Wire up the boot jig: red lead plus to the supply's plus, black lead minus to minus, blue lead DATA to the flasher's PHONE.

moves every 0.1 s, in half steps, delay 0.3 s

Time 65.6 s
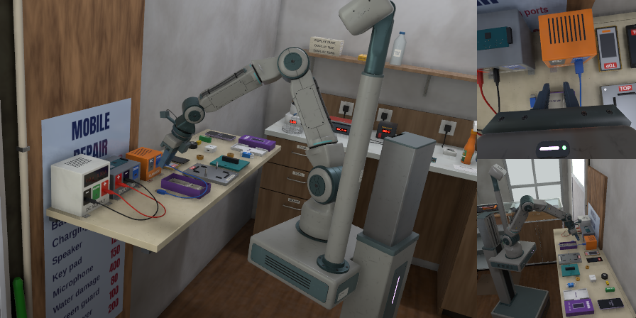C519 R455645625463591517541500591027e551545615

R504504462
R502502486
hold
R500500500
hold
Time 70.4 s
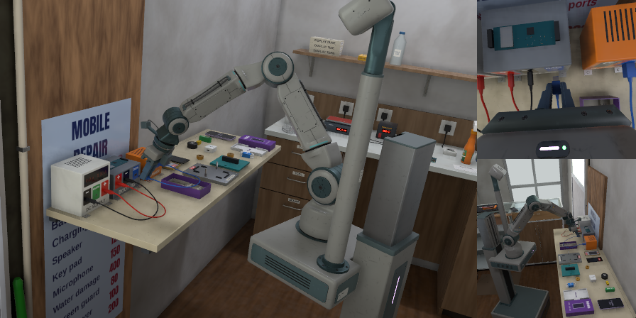C519 R442650612461591516539501592016e538550611

R497498503
R491498505500502500500
R489500506e492510512
R487500505e492510512
R489500506
R489500504
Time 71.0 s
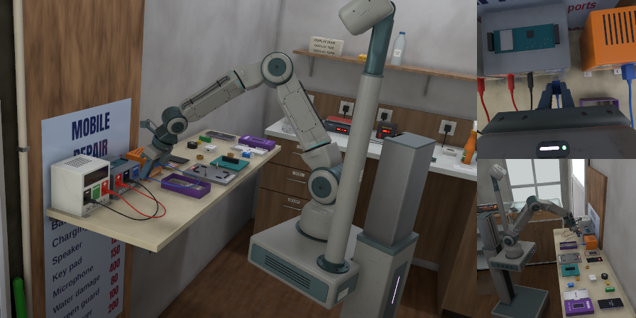C519 R440650612461591516539501592016e537551612

R489500506
R486498507
R481498509
R478498510
R475500513
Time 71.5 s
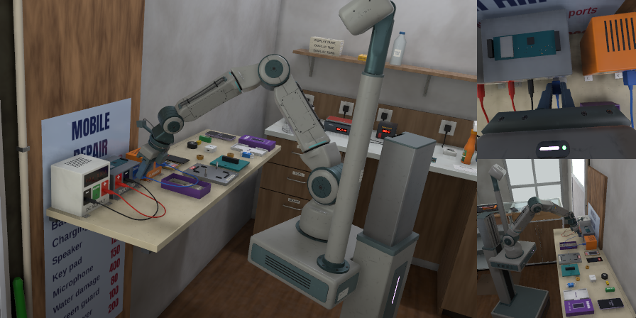C519 R438650613462591516539501592016e535553614

R475498511
R475500513
R475500511
R486500507
R494500504
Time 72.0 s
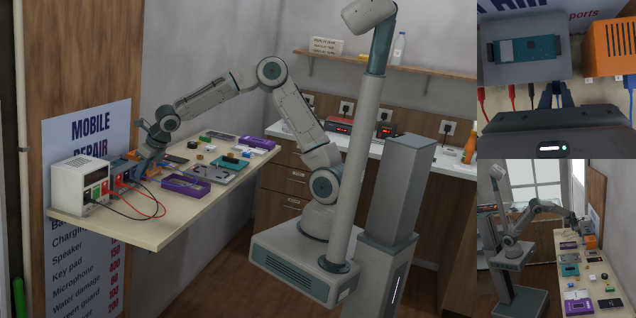C519 R436650614464592515539500592016e533555615

R499500502
R502498501
R502498501
hold
R502498501
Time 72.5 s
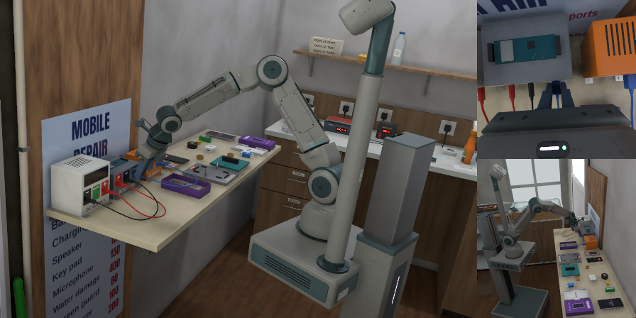C519 R436650614462591516539501592016e535554614

hold
R502498501500500500511
hold
hold
hold
R503500499
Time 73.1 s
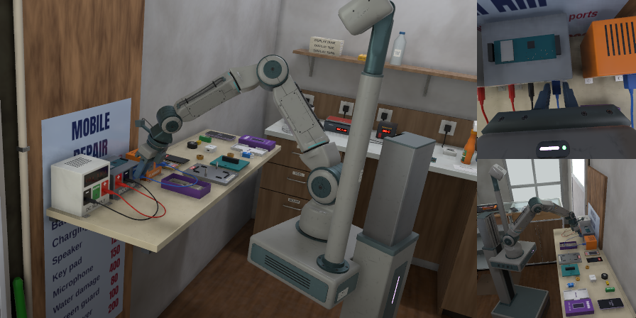C519 R437650614461591516539501592027e535553614

R505490498
R511476496
R519454493
R529436489500500500540
R540426483500500500540
R547424479500500500539
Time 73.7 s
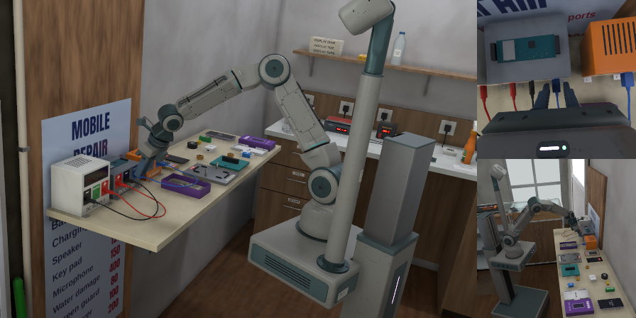C519 R438647613461591516539501592027e538551613

R549426478
R546432481
R535450485
R521468492
R510486498
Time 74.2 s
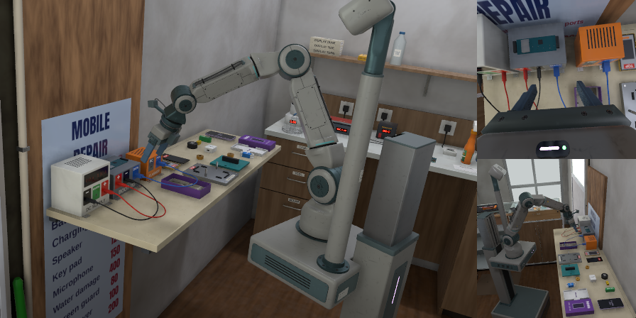C519 R449628609461591516539501592080e554540606

R503496499
hold
hold
hold
hold
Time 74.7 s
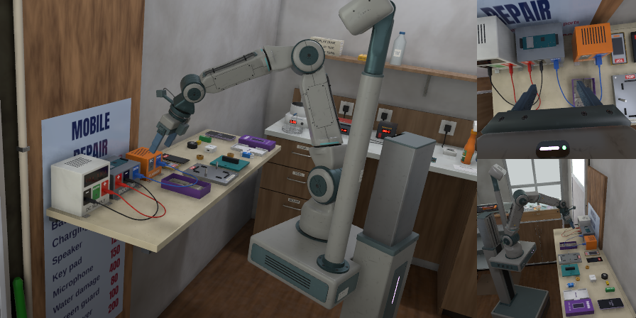C519 R453622607461591516539501592080e557538603

hold
hold
hold
hold
hold
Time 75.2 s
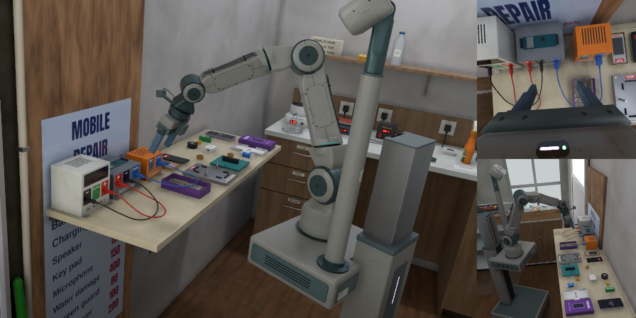C519 R453622607461591516539501592080e557538603

hold
hold
hold
hold
hold
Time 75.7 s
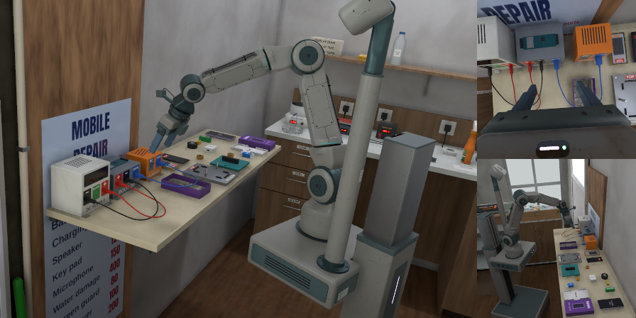C519 R453622607461591516539501592080e557538603

done
